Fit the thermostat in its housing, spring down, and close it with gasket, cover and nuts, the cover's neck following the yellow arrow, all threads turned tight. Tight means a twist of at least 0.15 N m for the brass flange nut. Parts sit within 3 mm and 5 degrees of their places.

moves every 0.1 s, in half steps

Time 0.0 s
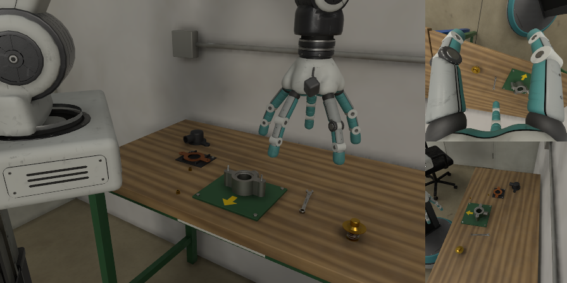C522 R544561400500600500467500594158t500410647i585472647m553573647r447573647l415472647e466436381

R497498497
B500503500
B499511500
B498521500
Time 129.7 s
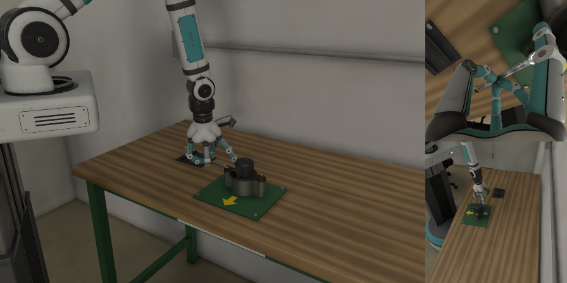C522 R494622503505599509450511414009t500488632i594469643m508510632r493510632l407470643e464463476

R487498500
R484498500
R483498502
hold
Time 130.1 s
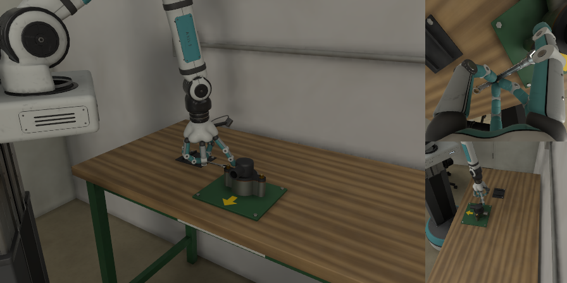C522 R492622504505599509450511414008t500488633i594469643m508509632r493509632l407470643e463463477

hold
hold
hold
hold
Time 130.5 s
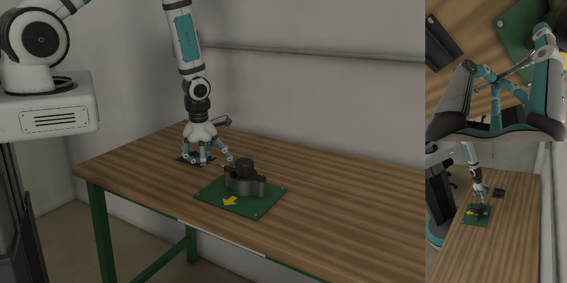C522 R491622504505599509450511414008t500488633i594469643m508509631r493509631l407470643e463463477

Rt500504497r500499500
hold
hold
hold
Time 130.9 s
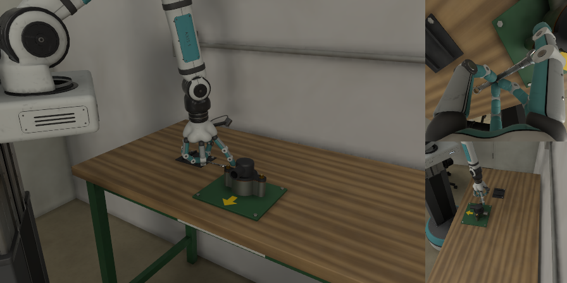C522 R491622504505599509450511414008t500488633i594469643m507509631r493509631l407470643e463463477

R498488499
R500478497499500502500
R504464495497498500500
R512456489497492500500
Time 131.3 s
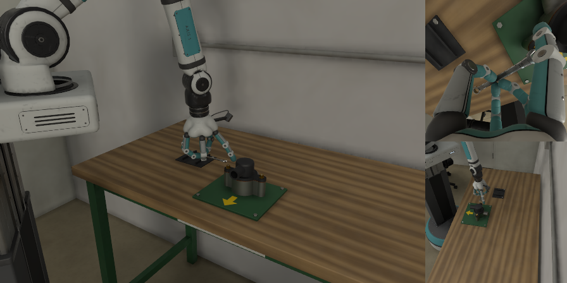C522 R492618504504600508451510414008t500488633i594469643m507509631r493509631l407470643e461460475

R535452480499482502500
R561454468499470502500
R586462457497456500500
R598474449497446500500
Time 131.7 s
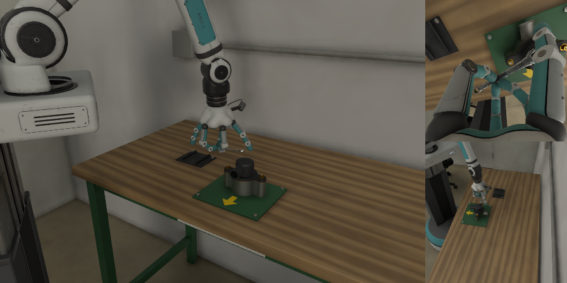C522 R504608498502600508471508405008t500488633i594469643m507509631r493509631l407470643e462456467

R603486445497440500500
R606492445497434500500
R606496445496430499500
R606498445497426497500t500505496m499499499r500500501
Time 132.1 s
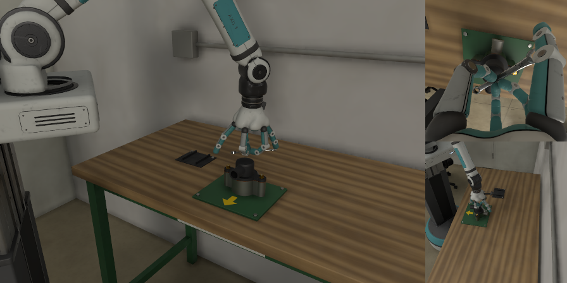C522 R530607485498600505525506403008t500488633i594469643m507509631r493509631l407470643e472462459

R605500447498426499500
R605506447498428499500
R602518447498432496500
R599530447498434496500
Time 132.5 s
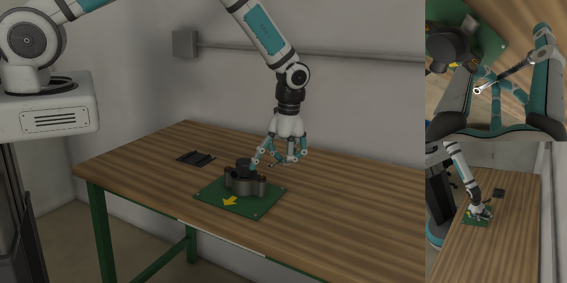C522 R552610474497600503570504429008t500488633i594469643m507510632r493510632l407470643e482473454

R588552454498440496500
R573570462498448496500
R547576474500462497500
R524570486500474497500
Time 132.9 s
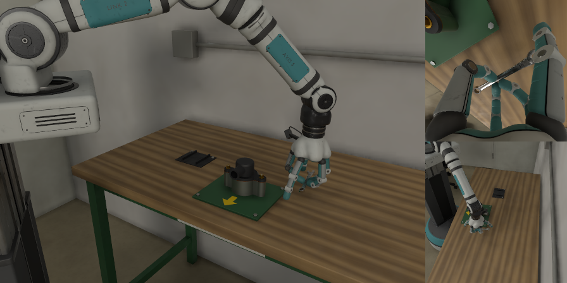C522 R566624467497600501590503457008t500489632i594469643m507510632r493510632l407470643e492493450

R507564495499486494500
R501556498
R500542500498500496500m499498499r500498499
R498526499
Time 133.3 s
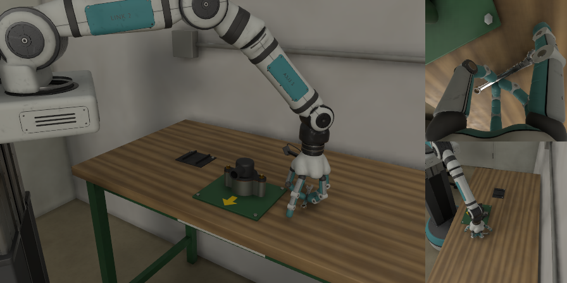C522 R567635466499600500592501461008t500489632i594469643m507510632r493510632l407470643e494503451

R497510500
R498502499501500498500
hold
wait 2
R497500500
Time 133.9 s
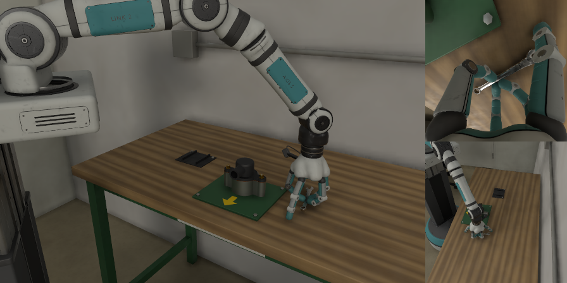C522 R567637466500600500592500461008t500488633i594469643m507510632r493510632l407470643e494504451

R497504500
R498506499
R497508497
R498498499
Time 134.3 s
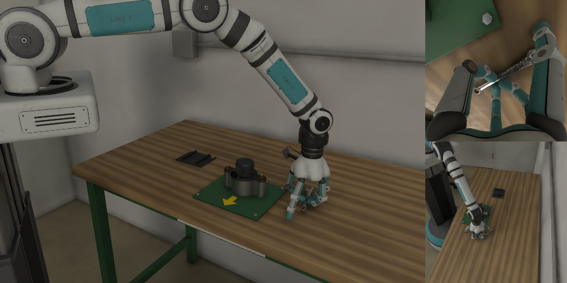C522 R567637466500600500592500461008t500488633i594469643m507510632r493510632l406469643e494505451

hold
hold
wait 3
R497502497
R497504497
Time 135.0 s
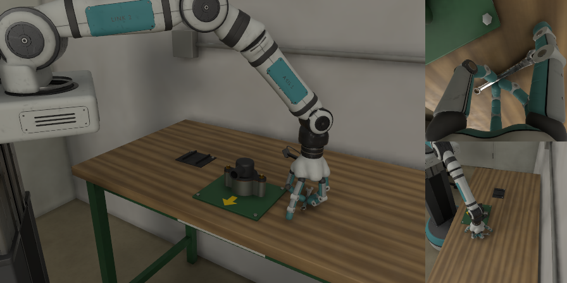C522 R567637466500600500592500461008t500488633i594469643m507510632r493510632l406469643e494504451

R497506497
R497508497
R497508497
R496510499
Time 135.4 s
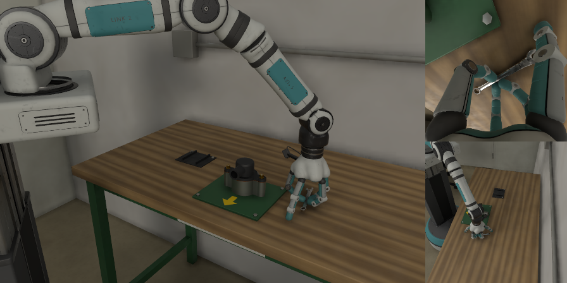C522 R567637466499600500592501461008t500488633i595469642m507510632r493510632l406469642e494505451

hold
hold
R498498499500500500500
hold
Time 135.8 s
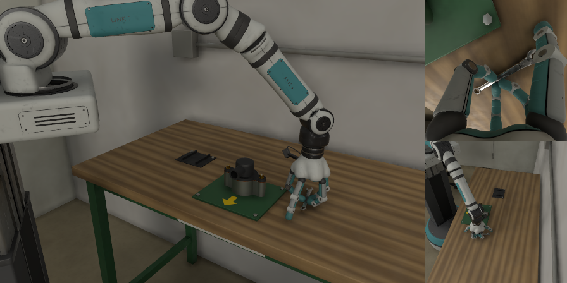C522 R567637467498600500592502461008t500488633i595469642m507510632r493510632l405469642e494505451

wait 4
R498498499
hold
hold
hold
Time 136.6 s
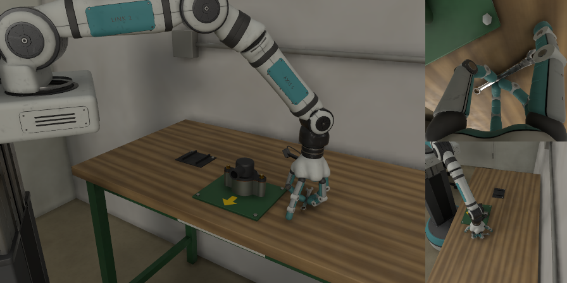C522 R567637467499600500592501461008t500488633i595469642m507510632r493510632l406469643e494505451

R498498499
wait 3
Rt500503497m499499500r499499500l501500500
Rt500501499i499500500m500499500r500499500l501500500
Rt500499500i501500500m501500500r500501500l499500500
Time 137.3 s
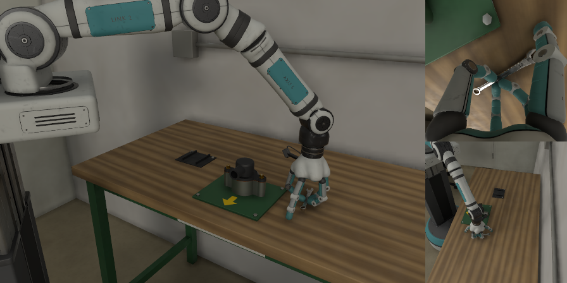C522 R567637467499600500592501461009t500488633i595469642m508510633r493510632l406469642e494505451

Ri501500500m501501499l499500500
Rt500499500i500500501r499501500
Rt500498500i499500500m501502500r499501500l501500500
Rt500496500i501500499m502503500r497503500
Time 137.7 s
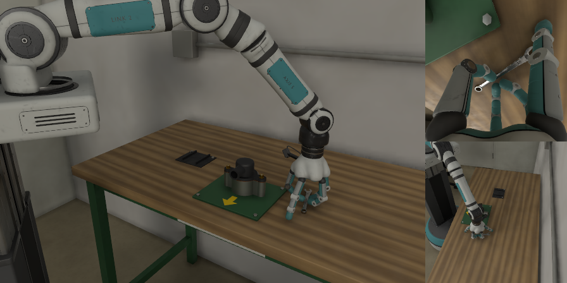C522 R567637467499600500592501461012t500486633i596468643m509512632r492511632l405469642e494505451

Rt500494500i503499498m503504500r497504500l495498497
Ri510497493m502503500l488496492
Ri514496489l486495490
Ri516495487l488496491
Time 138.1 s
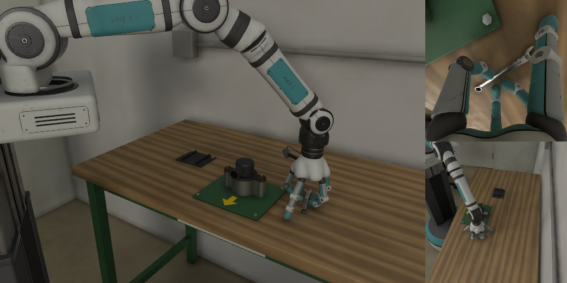C522 R567637467499600500592501461021t500481633i603466637m511515632r489515632l394465635e494505451

Ri511497491
Ri507498494l496499496
Ri503499497
Rl499500499
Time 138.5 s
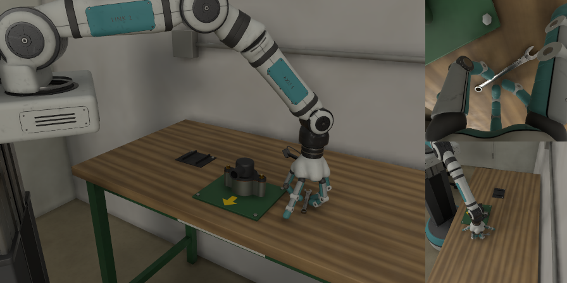C522 R567637467499600500592501461021t500481633i611464631m511515632r489515632l391464632e494505451

R498498499500498500500
R495502496500490497500i502499497l498499498
R495506493500484497500i503499497l496499496
R497506495500488500500
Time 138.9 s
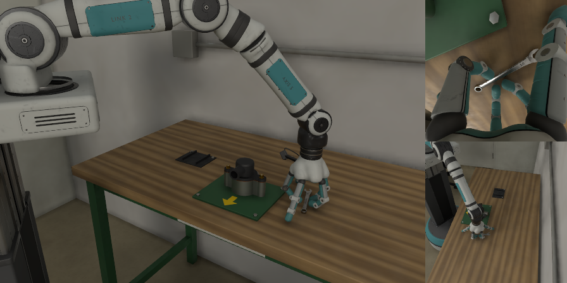C522 R567638466500600500595500468021t500481633i610464632m511515632r489515632l390464632e494504451

R498506499i502499498
R498506499i503499497
R498504499
R498504499
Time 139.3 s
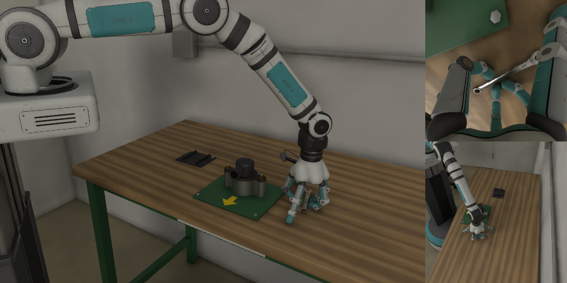C522 R567639466500600500595500469021t500481632i611464631m511515632r489515632l390464632e495506451

R498506499
R498498499m500501501
Rr499501501
hold
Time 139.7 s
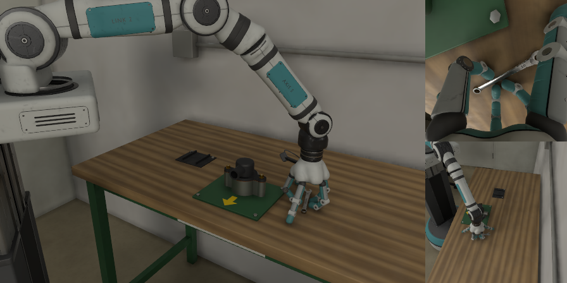C522 R567639466500600500595500469021t500481632i611464631m511515632r489515632l390464632e495506451

Rr500501501
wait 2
Rt500501500i502500498m500500501r501500500l497499497
R497500497t500504500m498497500r502497500
R497502497t500505500m497496500r503496500
R498504499t500505500i502499498m497496500
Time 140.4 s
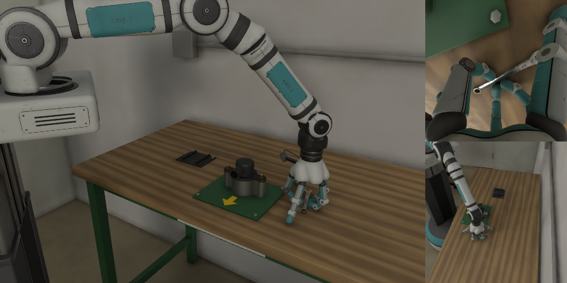C522 R567639466500600500595500469014t500485632i610465632m509512632r491512632l390464631e495506451

Rt500504500m497496500r503496500
Rt500504501m497496501r503496501
Rt500499501m501500501
R496506499t500501499m500499499r500500499l498499498
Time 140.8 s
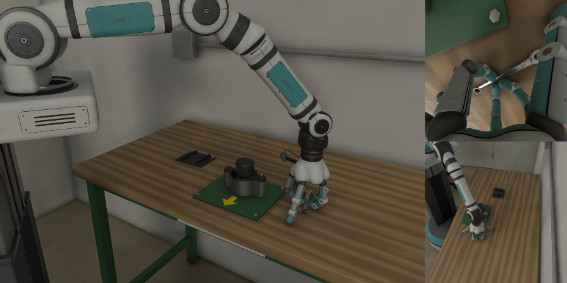C522 R567639466500600500595500469009t500487633i611464631m508510633r493510633l389464631e495506451

R496506499t500503497i498501502m499498497r501499497l501500501
Ri495502504l504501504
Ri494502505l506502505
Ri494502505r501498499l506502505
hold
R498498499i494502505l506502505
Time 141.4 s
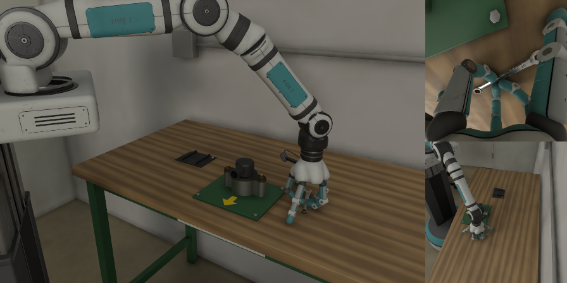C522 R567639466500600500595500469009t500488632i608465634m507510632r493510632l392465634e495506451

R498494499
R497490497
R497484497501490498500
R498474499501478498500
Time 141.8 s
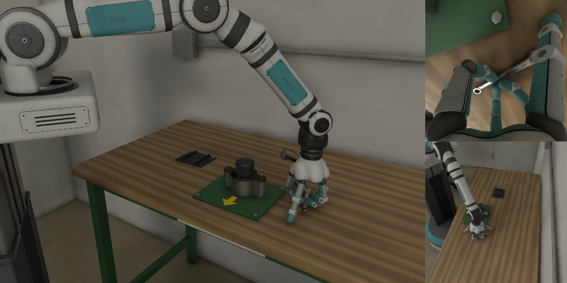C522 R567638466500600500596500471008t500488632i603467638m507510632r493510632l397467638e494504451

R498462499498460499500
R498454499498442499500
R497450500500428500500
R496452502500420500500
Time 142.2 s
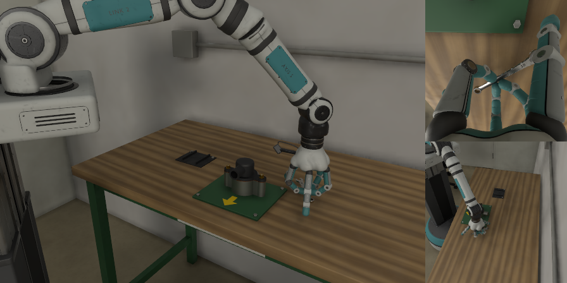C522 R567630466501600500600499504008t500488632i603467638m507510632r493510632l398467638e493497451

R495454506500416500500
R491458511500414500500
R489462517500416500500
R485468521499416502500
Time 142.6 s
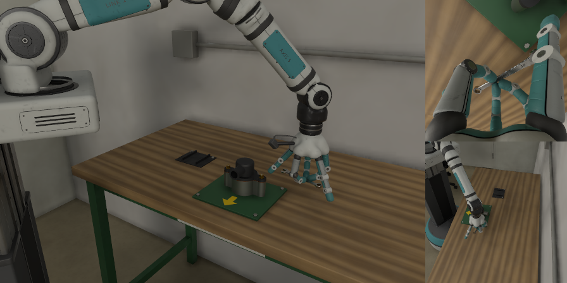C522 R566621468501600500579499562008t500488632i603467638m507510632r493510632l398467638e490489452

R482472524499416502500
R481476526500416500500
R480480530502416501500
R477486533502416501500
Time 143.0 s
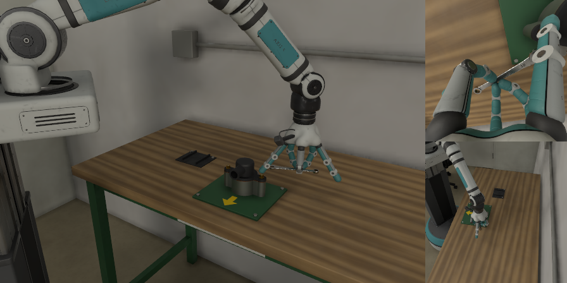C522 R562615475500600500520500598008t500488632i603467638m507510632r493510632l398467638e488485455

R476488535500416500500
R474486538500416500500
R475488536500426500500
R476490535500442500500
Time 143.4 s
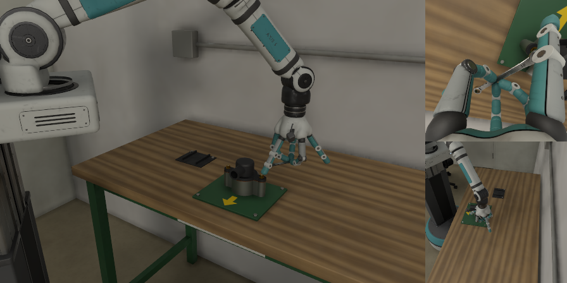C522 R556613483500600500461500592008t500488632i603467638m507510632r493510632l398467638e485481459

R480492530500460500500
R482496524500478500500
R487502515502492501500
R491506511
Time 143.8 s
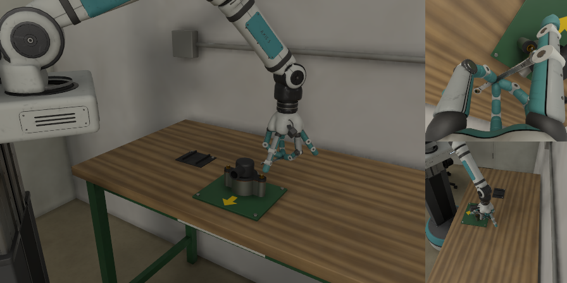C522 R553612488500600500443500582008t500488632i603467638m507510632r493510632l398467638e483480462

R495506506500500500500
hold
hold
hold
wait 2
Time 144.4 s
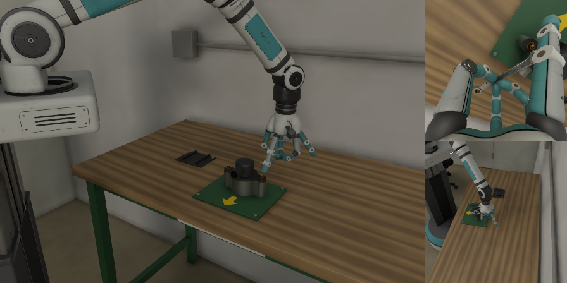C522 R553614490500600500443500582008t500488632i603467638m507510632r493510632l398467638e483481463

hold
R500508500
R503522503500500497500
R505532504497500497500
R504532501497500497500
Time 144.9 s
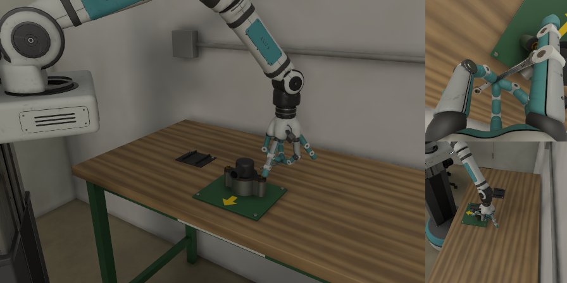C522 R553618491501600499443501582008t500488632i603467638m507510632r493510632l398467638e485484464

R503524500
R500514497500500497500
R498504496
R495500493498500499500
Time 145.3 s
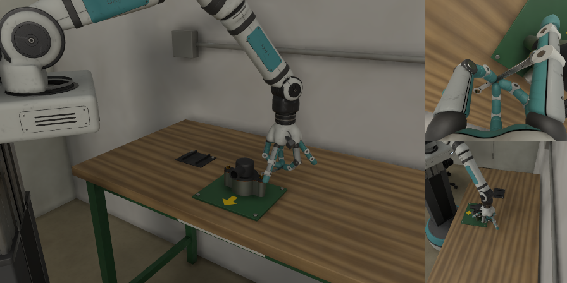C522 R554622491502600498443503582008t500488632i603467638m507510632r493510632l398467638e485487465

R495498493495500496500
R495498496495500496500
R493498496502498501500
R493498496506496505500
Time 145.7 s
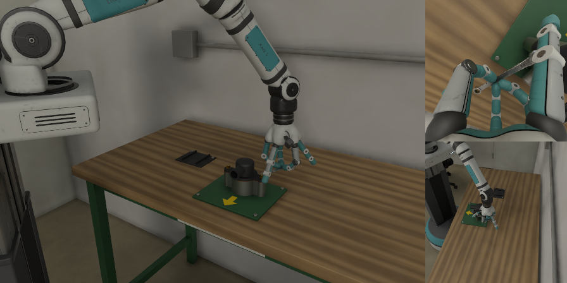C522 R553622490503600496443505582008t500488632i603467638m507510632r493510632l398467638e485486465

R495496493508498506500
R498498490506504505500
R498498490498506499500
R496498492491506495500
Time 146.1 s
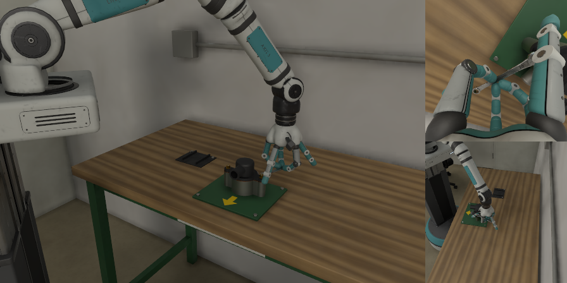C522 R553622489501600499444502583009t500488632i603467638m507511632r492510632l398467638e486486464

R495498496493502496500
R494498498498498499500
R495498496502496501500
hold
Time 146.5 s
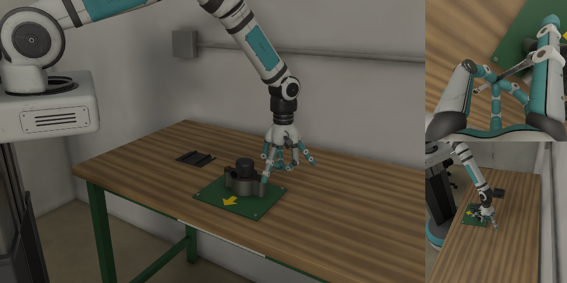C522 R553622489503600496444505582009t500488632i603467638m507511632r492510632l398467638e485486464

R495500496502500501500
R495500496
hold
hold
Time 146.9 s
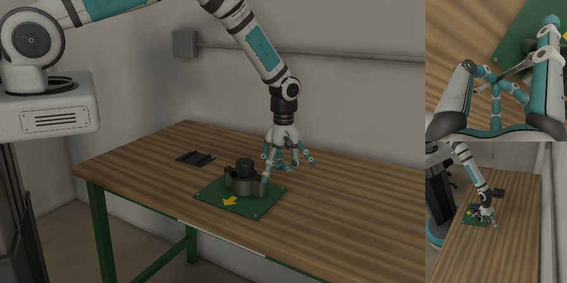C522 R553622489502600497444504582009t500488632i603467638m507511632r492510632l398467638e485486464

R497498500497500497500
R499498504494500495500
R499498504492500494500
R499498502491500495500
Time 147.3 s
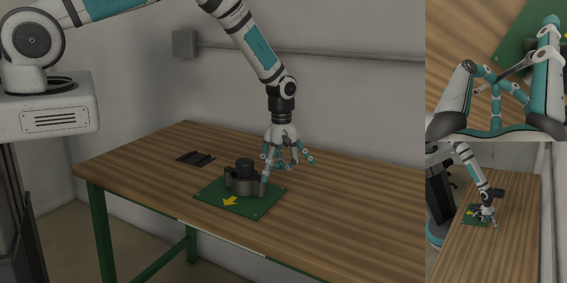C522 R553622490506600492444510582008t500488632i603467638m507510632r493510632l398467638e484486466

R498498499493500496500
hold
hold
hold
hold
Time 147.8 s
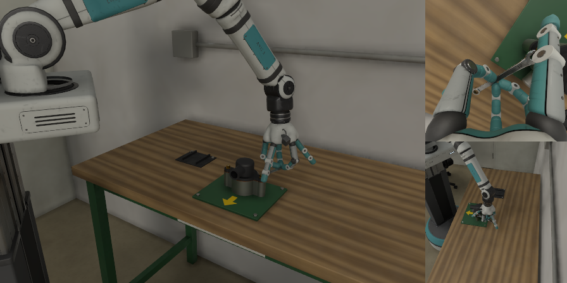C522 R553622490507599490444512582008t500488632i603467638m507510632r493510632l398467638e484486467

R500498497497504497500
R499498494492506494500
R497498495490504494500
R495496496490500494500
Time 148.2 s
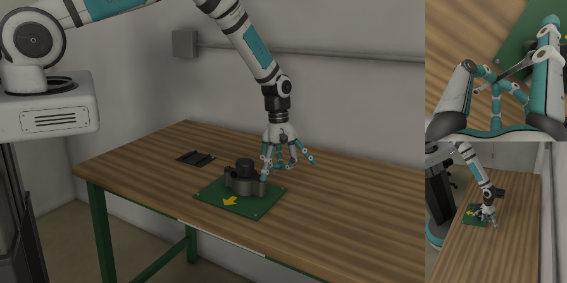C522 R553622489510598484447519583008t500488632i603467638m507510632r493510632l398467638e483486469

R494498498491496492500
R494498498492496494500
R497498497498500499500
R499498494505502504500
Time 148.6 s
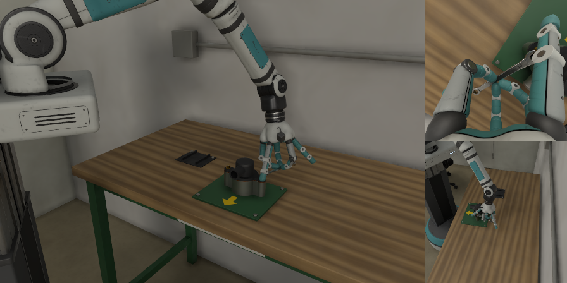C522 R552622489513597481447523581008t500488632i603467638m507510632r493510632l398467638e482485470

R501498490509504508500
R499498492512504507500
R498496496506502502500
R497496497497498497500
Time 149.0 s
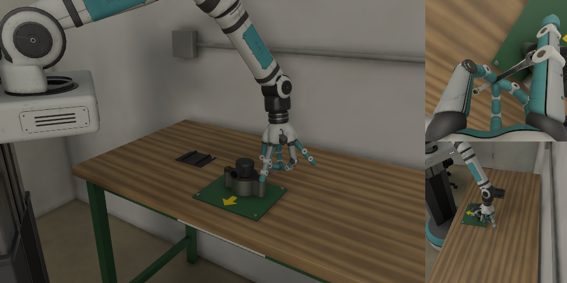C522 R552622488509598485447518583008t500488632i603467638m507510632r493510632l398467638e483485468

R497498500494496495500
R498498499495498496500
R498498496497500497500
R498498496
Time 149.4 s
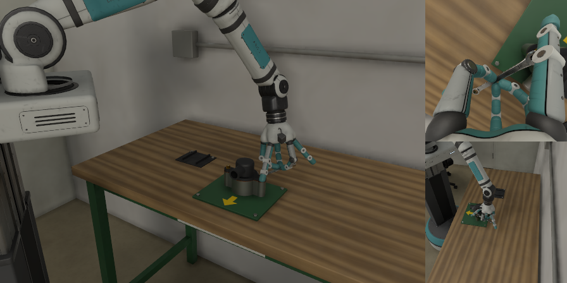C522 R552622488512598482447522582008t500488632i603467638m507510632r493510632l398467638e483485469

hold
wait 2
R495498496500498500500
R494498495502496501500
R495498493502498501500
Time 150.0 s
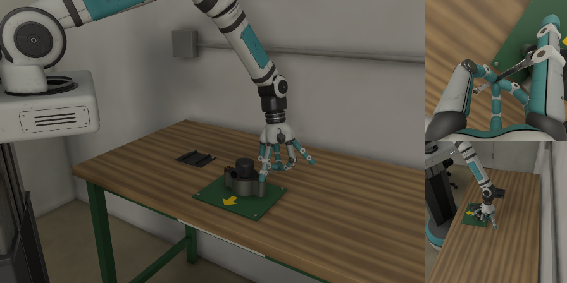C522 R552622488512598482446522581008t500488632i603467638m507510632r493510632l398467638e482485469

R496498492500502500500
R498498490500506500500
R498498490500508500500t500503498m500497499
R504498485500518500500
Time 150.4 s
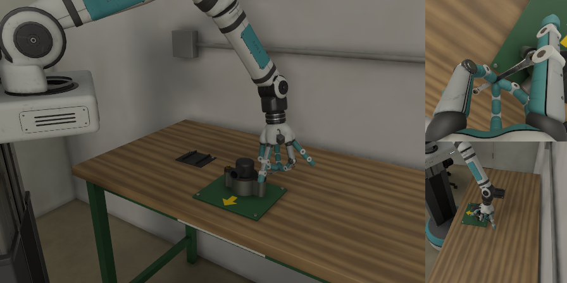C522 R551622487511598482449521583008t500488632i603467638m507510632r493510632l398467638e483484469

R508498481500530500500
R509498476500538500500
R509498476500538500500
R508498475500538500500
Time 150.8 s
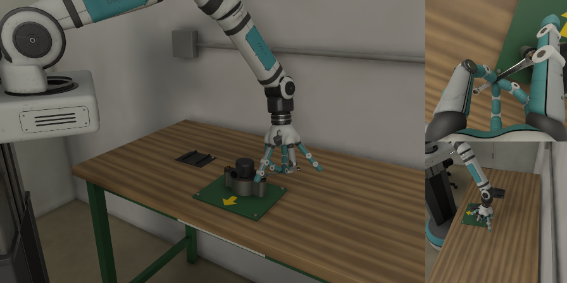C522 R553622483506598480471521593008t500488632i603467638m507510632r493510632l398467638e485487467

R506498474501538498500
R505498473501536498500
R502498473500536500500
R501498474500538500500
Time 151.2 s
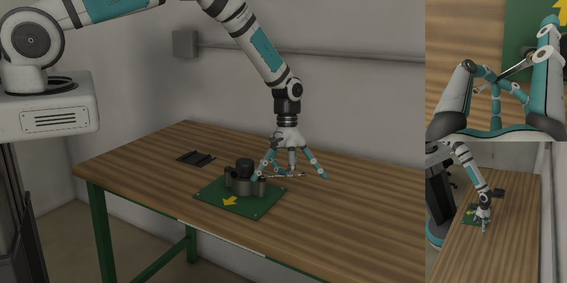C522 R554622478502598479495521598008t500488632i603467638m507510632r493510632l398467638e486488464

R499498476500536500500
R498498483500522500500
hold
hold
